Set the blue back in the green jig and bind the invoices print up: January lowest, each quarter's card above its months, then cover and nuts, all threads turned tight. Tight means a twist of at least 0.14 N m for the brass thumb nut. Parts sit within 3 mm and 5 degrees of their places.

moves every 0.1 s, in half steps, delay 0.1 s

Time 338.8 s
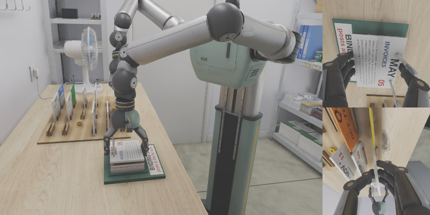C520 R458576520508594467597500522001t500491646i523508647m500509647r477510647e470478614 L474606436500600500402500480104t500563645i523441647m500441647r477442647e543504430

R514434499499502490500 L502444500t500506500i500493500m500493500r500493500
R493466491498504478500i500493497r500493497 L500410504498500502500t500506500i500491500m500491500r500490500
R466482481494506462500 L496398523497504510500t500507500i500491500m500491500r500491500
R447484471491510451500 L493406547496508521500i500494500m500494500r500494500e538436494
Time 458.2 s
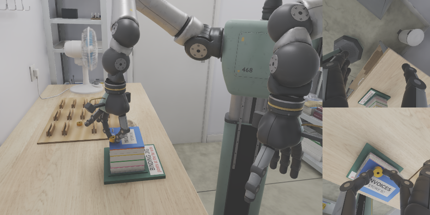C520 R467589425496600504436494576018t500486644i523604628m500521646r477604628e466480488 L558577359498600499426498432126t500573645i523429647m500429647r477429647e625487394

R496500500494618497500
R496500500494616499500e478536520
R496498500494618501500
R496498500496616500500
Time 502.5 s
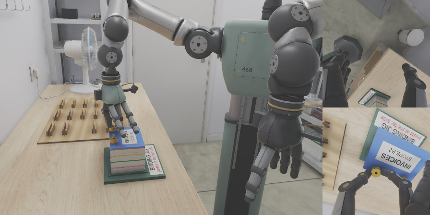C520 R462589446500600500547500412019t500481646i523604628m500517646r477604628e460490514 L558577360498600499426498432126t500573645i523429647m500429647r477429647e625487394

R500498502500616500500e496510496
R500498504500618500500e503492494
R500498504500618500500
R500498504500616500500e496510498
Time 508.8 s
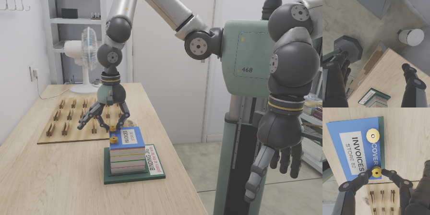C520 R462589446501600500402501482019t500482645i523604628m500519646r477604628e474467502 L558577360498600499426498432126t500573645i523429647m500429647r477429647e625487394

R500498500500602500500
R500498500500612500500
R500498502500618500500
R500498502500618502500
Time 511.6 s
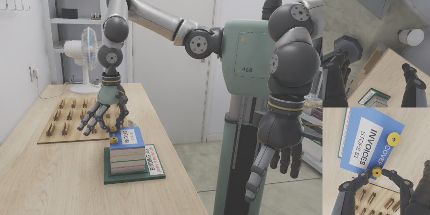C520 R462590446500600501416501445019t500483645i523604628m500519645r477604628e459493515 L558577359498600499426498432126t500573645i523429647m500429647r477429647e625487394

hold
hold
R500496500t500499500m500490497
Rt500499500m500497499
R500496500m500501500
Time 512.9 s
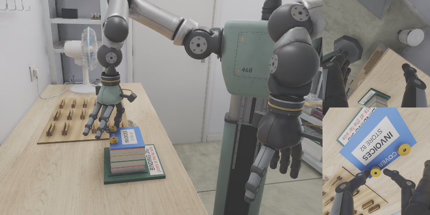C520 R462590445500600500477500403034t500473645i523603628m500525646r477604628e461487513 L558577359498600499426498432126t500573645i523429647m500429647r477429647e625487394

R502498502500388500500t500500499e511472487
R502496502498388500500t500501500
R504498502500388500500
R504498502500390500500
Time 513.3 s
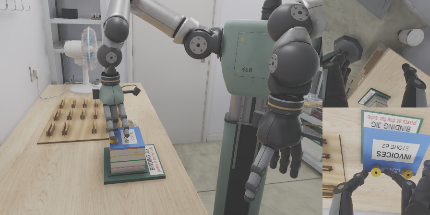C520 R462590446500600500558500419036t500472645i523603629m500526647r477603629e464482511 L558577360498600499426498432126t500573645i523429647m500429647r477429647e625487394

R502498502500390500500
R502498502498390500500
R502498502498388500500e514474482
R502496502500386500500
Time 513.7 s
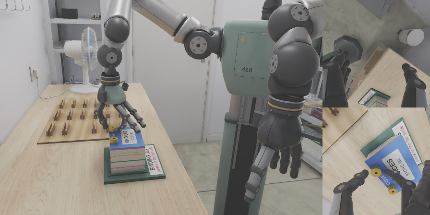C520 R462590445500600500599500488036t500472645i523603629m500526647r477603629e466477509 L558577359498600499426498432126t500573645i523429647m500429647r477429647e625487394

R502496502500386502500
R502498502500388500500
R502498502500388500500
R502498502498388500500
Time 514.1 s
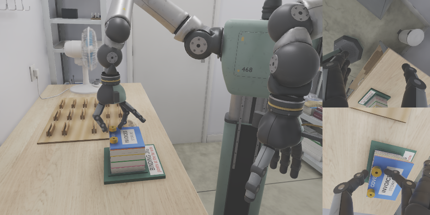C520 R462590446500600501575499567036t500472645i523603629m500526647r477603629e469472506 L558577359498600499426498432126t500573645i523429647m500429647r477429647e625487394

R504498502498388500500
R502498502500388502500
R502498502500388502500e501498492
R504496502500388500500
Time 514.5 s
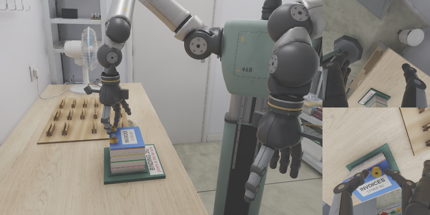C520 R462590446500600500500500600036t500472645i523603629m500526647r477603629e472470504 L558577360498600499426498432126t500573645i523429647m500429647r477429647e625487394

R502498502500390500500e496506500
R502498502500390500500
R504498502498390500500e500500496
R502496502500390500500e494506501
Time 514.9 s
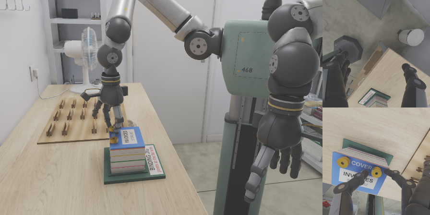C520 R461590445500600500426500567036t500472645i523603629m500526647r477603629e472469504 L558577360498600499426498432126t500573645i523429647m500429647r477429647e625487394

R504498502500390500500
R502498502500398500500
R502498502500412500500
R504498502500446500500
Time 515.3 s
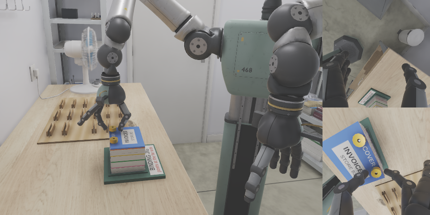C520 R462590446500600500400500494036t500472645i523603629m500526647r477603629e473468503 L558577360498600499426498432126t500573645i523429647m500429647r477429647e625487394

hold
hold
hold
Rt500510500i500501499m500494501r500501499
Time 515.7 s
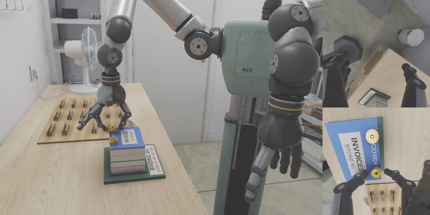C520 R462590446500600500402500479036t500472645i523603629m500526647r477603629e474467502 L558577360498600499426498432126t500573645i523429647m500429647r477429647e625487394

Rm500489498
Rm500488497
Rt500504500m500488497
Rt500504499m500488496
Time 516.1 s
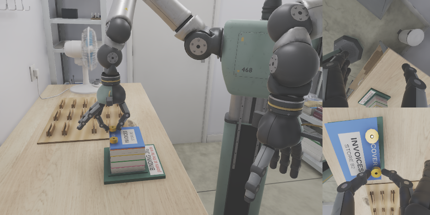C520 R462590446500600500402500480021t500480646i523604628m500518646r477604628e474467502 L558577360498600499426498432126t500573645i523429647m500429647r477429647e625487394

Rt500506499m500488496
Rt500508498
Rt500510497
Rt500512496
Rt500513495
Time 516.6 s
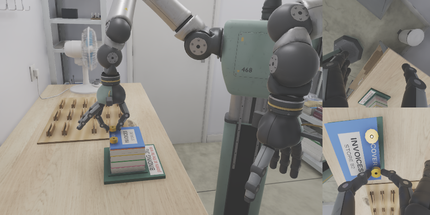C520 R462590446500600500402500480019t500481646i523604628m500517646r477604628e473467502 L558577360498600499426498432126t500573645i523429647m500429647r477429647e625487394

hold
hold
R500496502500538500500
R500496500500578500500
R500498500500600500500
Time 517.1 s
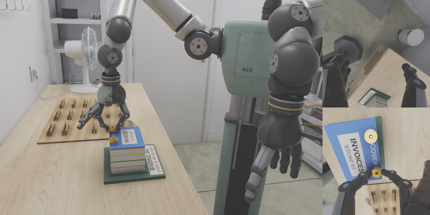C520 R462590446500600500400500499019t500482645i523604628m500518646r477604628e472469504 L558577359498600499426498432126t500573645i523429647m500429647r477429647e625487394

R500498500500612500500
R500496502500616502500
R500496502500616502500
R500498500500618500500
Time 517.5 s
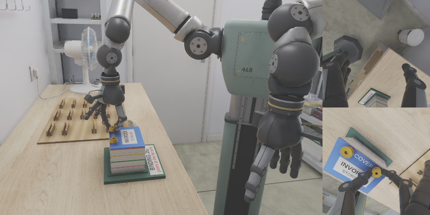C520 R462590445500600500431500573019t500482645i523604628m500518646r477604628e468474507 L558577360498600499426498432126t500573645i523429647m500429647r477429647e625487394

R500498502500618500500
R500496502500614500500e488518505
R500496502500614500500
R502498502500616500500
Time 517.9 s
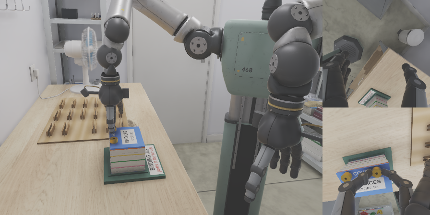C520 R461590445500600500513500599019t500482645i523604628m500519646r477604628e465479510 L558577360498600499426498432126t500573645i523429647m500429647r477429647e625487394

R502498502500616500500
R502496502500616500500
R502498502500616500500
R502498502500618500500
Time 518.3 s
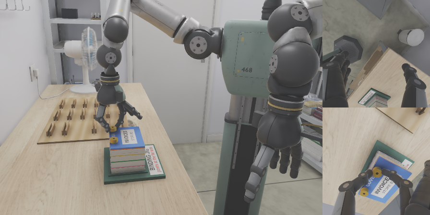C520 R461590446500600500584500554019t500483645i523604628m500519646r477604628e462485513 L558577360498600499426498432126t500573645i523429647m500429647r477429647e625487394

R502496502500614500500
R504498502500616500500e492516499
R504498502500616500500
R504496502500616500500
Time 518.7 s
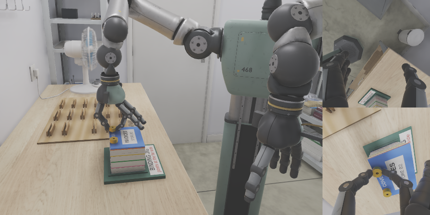C520 R461590446500600500595500470018t500483645i523604628m500519646r477604628e460489514 L558577360498600499426498432126t500573645i523429647m500429647r477429647e625487394

R502498500500616500500
R502498500500616500500e501494492
R504496500500614500500
R504496500500616500500e498506496
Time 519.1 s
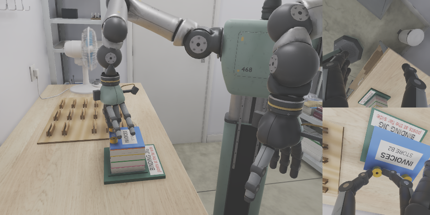C520 R461590446500600500538500408018t500483645i523604628m500519646r477604628e460491515 L558577360498600499426498432126t500573645i523429647m500429647r477429647e625487394

R502498500500616500500e501498494
R502498500500614500500e503488492
R502496500500614500500t500499501
R502498500500606500500t500498501
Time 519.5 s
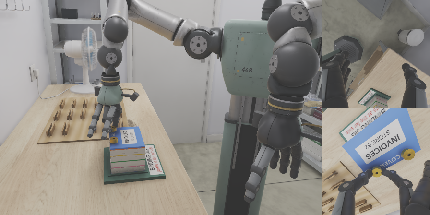C520 R462590446500600500454500411018t500483645i523604628m500519646r477604628e460491515 L558577360498600499426498432126t500573645i523429647m500429647r477429647e625487394

R500498500500590500500
R502498502500554500500t500501499
Rt500505497
R506498503500502502500t500508496
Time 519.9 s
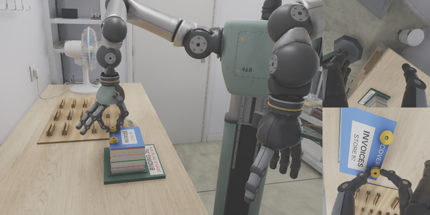C520 R461590445500600500415500448019t500478646i523604628m500515645r477604628e459494515 L558577359498600499426498432126t500573645i523429647m500429647r477429647e625487394

hold
R504496504500500500500
hold
Rt500502500m500492497
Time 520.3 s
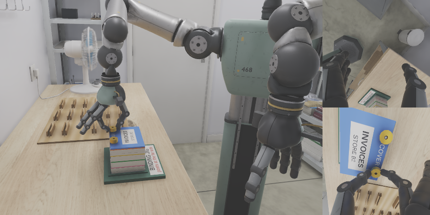C520 R462590445500600500415500448019t500480645i523604628m500516645r477604628e459494515 L558577359498600499426498432126t500573645i523429647m500429647r477429647e625487394

R502496502t500501500m500497499
Rt500499500m500501500
hold
R502496504500498500500m500501500
R502496502500484500500t500499500m500501500
R502496502500464500500t500497500m500503500
